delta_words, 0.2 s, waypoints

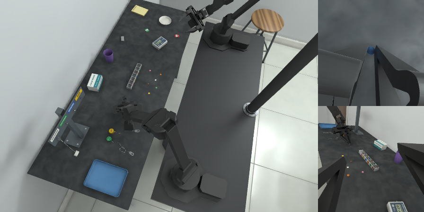R 187 833 936, -78 8 -62, -58 -45 68, 66. L -110 1045 541, -3 76 65, 100 -3 8, 9. Camera 1073, 5 89 45, 100 -6 0

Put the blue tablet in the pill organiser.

R right 0 tipaway 0 L right 3 up 21 away 40 tipnear 2 cw 2 close 2
